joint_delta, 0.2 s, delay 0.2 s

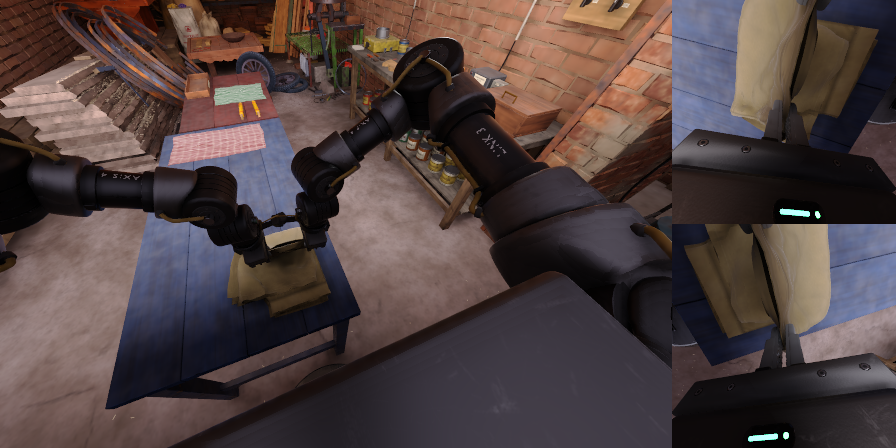R joints 102 13 -122 114 -54 -18 97, 501 -87 964, 29 11 -95, 96 -2 29, 7. L joints 99 7 -117 107 -58 -16 95, 505 34 965, 27 -13 -95, -96 3 -28, 7. Torso joints 816. Base. Camera 121 -27 1506, 58 -23 -78, -37 -93 0

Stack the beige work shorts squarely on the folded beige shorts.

R456485486527496448533497 L458493487529500454528498 B500500500
